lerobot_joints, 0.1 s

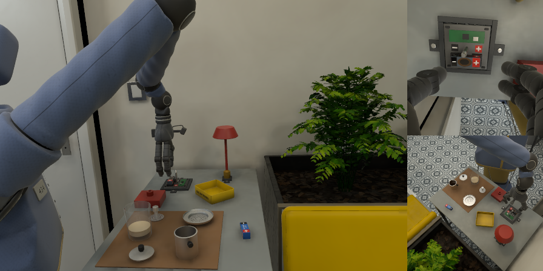R joints 131 1 -110 111 -57 32 -41, 565 195 907, 0 0 -100, -47 -88 0, 78, tips 0 -53 177, 15 48 178, -15 47 178. Torso joints 460. Base. Camera 297 -928 1279, 35 91 -22, 93 -37 -6
{"j1.pos": 131.4, "j2.pos": 1.5, "j3.pos": -109.9, "j4.pos": 110.8, "j5.pos": -57.1, "j6.pos": 31.8, "j7.pos": -40.7, "grip.pos": 52, "thumb_x.pos": 0.0, "thumb_y.pos": -53.4, "thumb_z.pos": 176.8, "index_x.pos": 15.2, "index_y.pos": 47.7, "index_z.pos": 178.3, "middle_x.pos": -15.2, "middle_y.pos": 47.4, "middle_z.pos": 178.2, "t1.pos": 459.6, "forward.pos": 0.0, "left.pos": 0.0, "turn_left.pos": 0.0}

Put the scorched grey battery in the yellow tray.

{"j1.pos": 130.1, "j2.pos": 0.0, "j3.pos": -110.6, "j4.pos": 108.9, "j5.pos": -56.8, "j6.pos": 30.5, "j7.pos": -41.2, "grip.pos": 49, "thumb_x.pos": 0.0, "thumb_y.pos": -52.4, "thumb_z.pos": 176.8, "index_x.pos": 15.2, "index_y.pos": 48.7, "index_z.pos": 178.3, "middle_x.pos": -15.2, "middle_y.pos": 48.4, "middle_z.pos": 178.2, "t1.pos": 459.5, "forward.pos": 0.0, "left.pos": 0.0, "turn_left.pos": 0.0}
